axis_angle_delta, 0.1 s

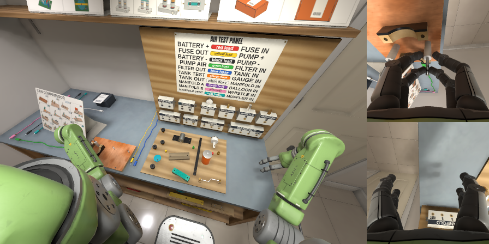R 447 -368 149, 11 -5 -99, -8 99 -6, 126, tips 18 -74 147, 18 74 147, -18 74 147, -18 -74 147. L 337 673 71, 7 40 -91, -99 14 -1, 17, tips 18 16 146, 18 -17 146, -18 -9 145, -18 9 146. Base. Camera 109 19 744, 65 15 -74, 23 -97 0

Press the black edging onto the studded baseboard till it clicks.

right index: 0.0 0.0 0.0; middle: 0.0 0.0 0.0; ring: 0.0 0.0 0.0
left position: 0.0 0.0 0.0; gripper: 3.0; thumb: 0.0 0.6 0.1; index: 0.0 -0.7 0.1; middle: 0.0 -1.1 0.1; ring: 0.0 1.2 0.1
base: 0.0 0.0 0.0
